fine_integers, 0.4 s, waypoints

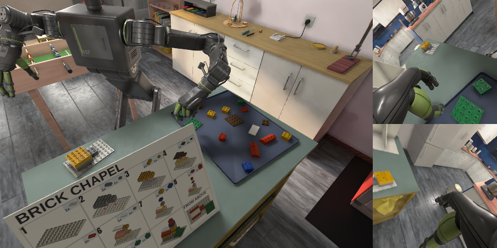R 378 -129 226, 0 0 -100, 100 0 0, 96, tips 15 -12 123, 21 106 124, 4 106 125, -13 107 122, -28 104 102. L 258 458 94, 4 -5 -100, -58 81 -6, 41, tips 15 -19 124, 23 -75 125, 6 -75 125, -10 -40 66, -22 -39 59. Base. Camera 859 588 626, -71 -16 -69, -22 98 1
37831,-12904,22647,-22200,-22199,45,9600,1495,-1203,12306,2111,10564,12424,395,10632,12533,-1255,10667,12163,-2815,10435,10223,25823,45826,9389,-9499,29709,-946,4146,1522,-1854,12444,2332,-7524,12503,597,-7476,12488,-974,-3981,6555,-2165,-3892,5936,0,0,0

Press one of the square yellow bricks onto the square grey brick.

37821,-12912,22683,-22202,-22199,43,9600,1492,-1200,12307,2113,10562,12425,393,10631,12533,-1256,10666,12164,-2816,10434,10224,18721,50857,8609,-2544,31231,-367,4164,1533,-1824,12448,2330,-7529,12500,595,-7493,12493,-978,-3973,6555,-2146,-3893,5940,0,-1,0
